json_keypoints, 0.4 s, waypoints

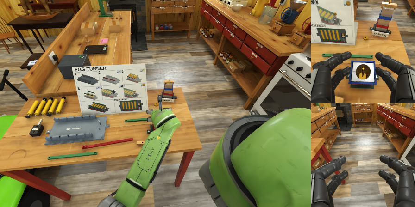R 243 -756 129, 81 -41 -42, -45 -89 0, 69, tips 18 -43 146, 18 43 146, -18 43 146, -18 -42 146. L 504 -295 146, 68 -28 -68, -39 -92 -1, 49, tips 18 32 146, 18 -32 147, -18 -34 147, -18 34 147. Base. Camera 100 -44 733, 59 -34 -73, -50 -86 0
{"right": {"points": [145.9, -706.7, 179.1, 263.4, -716.1, 129.1, 222.9, -795.7, 128.8], "thumb": [18.4, -42.5, 146.1], "index": [18.4, 42.8, 146.1], "middle": [-18.4, 42.9, 146.1], "ring": [-18.4, -42.4, 146.3]}, "left": {"points": [422.7, -261.4, 228.0, 490.3, -327.1, 146.2, 517.3, -263.6, 146.5], "thumb": [18.4, 32.5, 146.5], "index": [18.4, -32.5, 146.8], "middle": [-18.4, -33.9, 146.7], "ring": [-18.4, 34.0, 146.7]}, "base": [0.0, 0.0, 0.000]}

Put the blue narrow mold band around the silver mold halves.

{"right": {"points": [145.7, -706.5, 179.1, 263.3, -715.9, 129.2, 222.8, -795.6, 128.9], "thumb": [18.4, -42.7, 146.1], "index": [18.4, 43.1, 146.1], "middle": [-18.4, 43.3, 146.1], "ring": [-18.4, -42.7, 146.3]}, "left": {"points": [422.8, -261.0, 199.7, 490.0, -327.4, 118.0, 517.0, -263.8, 117.8], "index": [18.4, -32.8, 146.8], "middle": [-18.4, -10.9, 140.7], "ring": [-18.4, 9.0, 140.7]}, "base": [-0.1, 0.0, 0.000]}
